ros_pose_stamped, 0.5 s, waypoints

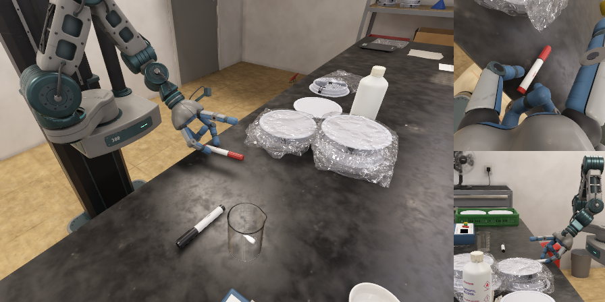R 443 148 22, 70 10 -71, 19 -98 5, 33, tips 0 -26 157, 126 0 136, 0 26 158, 23 0 98. Camera 879 -315 465, -50 63 -59, 78 62 -1
pose: {position: {x: 0.4425, y: 0.1483, z: 0.0217}, orientation: {x: -0.919, y: -0.100, z: -0.382, w: 0.013}}
gripper: {position: 0.0332}
thumb: {thumb_x: 0.0000, thumb_y: -0.0264, thumb_z: 0.1574}
index: {index_x: 0.1263, index_y: 0.0000, index_z: 0.1357}
middle: {middle_x: 0.0000, middle_y: 0.0258, middle_z: 0.1575}
ring: {ring_x: 0.0235, ring_y: 0.0000, ring_z: 0.0981}

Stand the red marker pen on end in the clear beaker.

pose: {position: {x: 0.4426, y: 0.1482, z: 0.0179}, orientation: {x: -0.919, y: -0.100, z: -0.382, w: 0.014}}
gripper: {position: 0.0183}
thumb: {thumb_x: 0.0000, thumb_y: -0.0182, thumb_z: 0.1574}
index: {index_x: 0.1264, index_y: 0.0000, index_z: 0.1357}
middle: {middle_x: 0.0000, middle_y: 0.0188, middle_z: 0.1585}
ring: {ring_x: 0.0233, ring_y: 0.0000, ring_z: 0.0981}
